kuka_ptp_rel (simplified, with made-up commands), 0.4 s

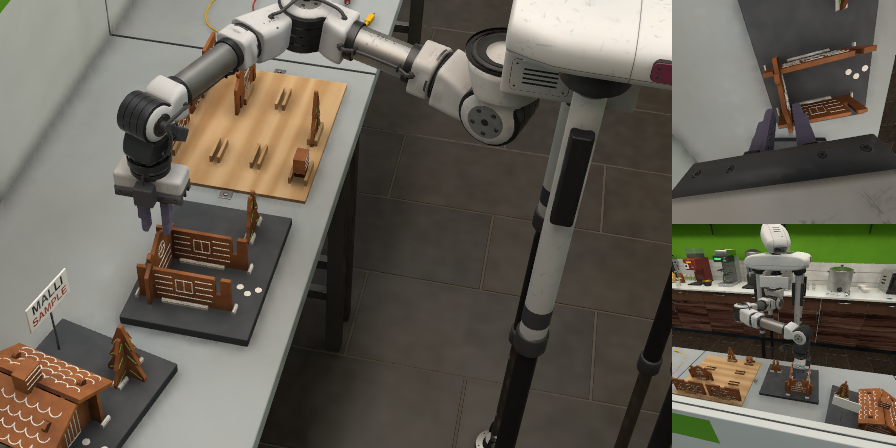R joints 18 99 -91 87 -81 90 -22, 752 249 131, 0 0 -100, -100 -2 0, 24. Torso joints 673. Base. Camera 194 1468 1383, 15 -71 -69, -97 -23 3

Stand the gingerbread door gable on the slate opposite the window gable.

PTP_REL {A1 11.08, A2 1.27, A3 2.11, A4 6.06, A5 1.32, A6 1.05, A7 -4.73}
